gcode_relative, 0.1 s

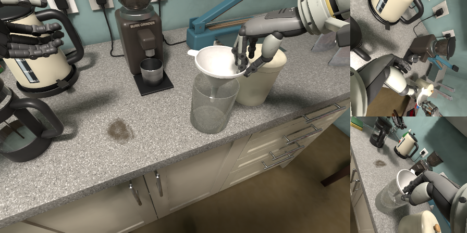R 489 -184 190, 9 9 -99, 69 71 12, 0, tips 14 29 105, 22 40 105, 4 40 104, -10 43 103, -23 40 92. L 543 131 278, 23 -97 -7, -50 -18 85, 44, tips 13 -11 104, 18 -67 105, 3 -68 106, -10 -68 102, -23 -70 92. Camera 227 -12 389, 64 -10 -76, -16 -99 0

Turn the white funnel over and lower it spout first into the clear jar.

T1 G91 G1 X0.6 Y0.0 Z-9.1 A0.0 B0.0 C0.0 S0.5
T2 G91 G1 X0.0 Y0.0 Z0.0 A0.0 B0.0 C0.0 S44.7
